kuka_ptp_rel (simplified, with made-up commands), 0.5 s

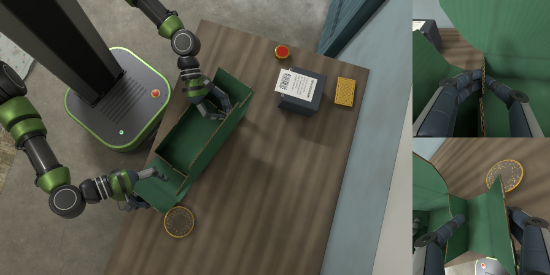R joints 17 1 90 73 -82 60, 574 -187 66, 57 37 -73, 4 -90 -42, 59, tips 0 -39 145, 12 38 147, -12 37 146. L joints -7 -10 92 67 -37 32, 585 115 49, 90 0 -44, 1 -100 0, 0, tips 0 9 144, 12 -5 146, -12 -5 146. Torso joints 664. Base. Camera 710 -117 929, -14 15 -98, 78 63 -1

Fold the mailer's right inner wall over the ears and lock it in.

R: PTP_REL {A1 -11.38, A2 -2.39, A3 12.45, A4 -13.69, A5 5.90, A6 11.36}
R: GRIP(58.8)
